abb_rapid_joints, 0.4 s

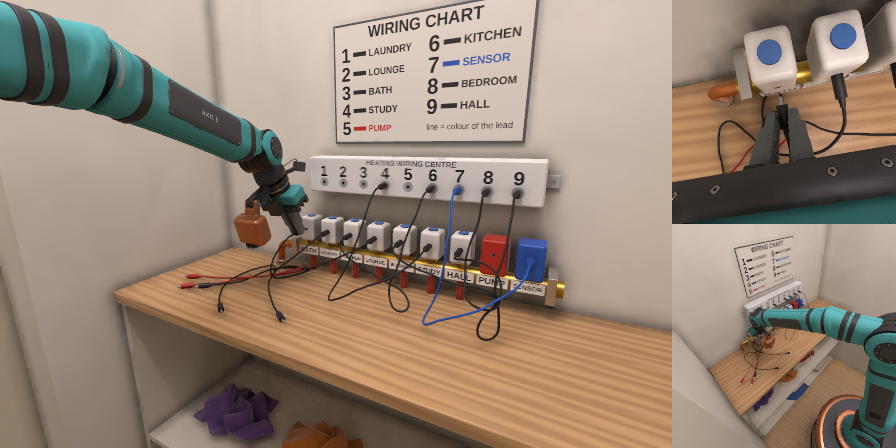R joints -3 9 99 -11 45 -167, 843 9 130, 46 -11 -88, -10 -99 7, 12. Camera 80 -456 366, 88 41 -25, 42 -91 -2
MoveAbsJ [-2.8,9.5,98.7,-10.5,45.0,-166.6], vmax, fine, tool0;
g_MoveTo 11.7;

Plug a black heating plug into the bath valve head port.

MoveAbsJ [-2.6,10.4,97.7,-10.7,44.4,-166.6], vmax, fine, tool0;
g_MoveTo 0.3;
